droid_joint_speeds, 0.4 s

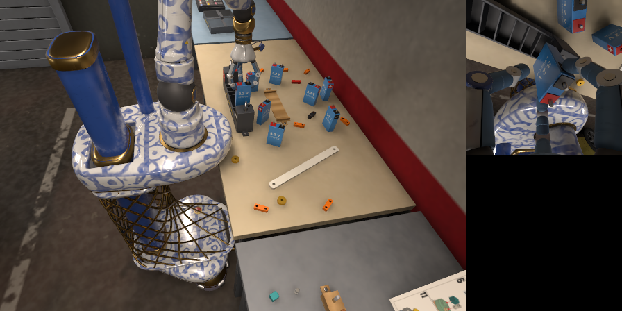R joints -69 8 -26 127 -5 53 137, 301 191 1027, 0 -18 -98, -2 -98 18, 53, tips 0 -30 145, 34 15 146, -34 15 147. Torso joints 585. Base. Camera 80 -659 1607, 15 64 -75, 98 -19 3

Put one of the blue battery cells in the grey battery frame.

[-0.09, 0.24, -0.13, 0.11, 0.16, -0.32, -0.12, 0.73, 0.000, 0.000, 0.000, 0.000, 0.000, 0.000, 0.000, 0.000, 0.000, 0.001, 0.000, 0.000, 0.000]
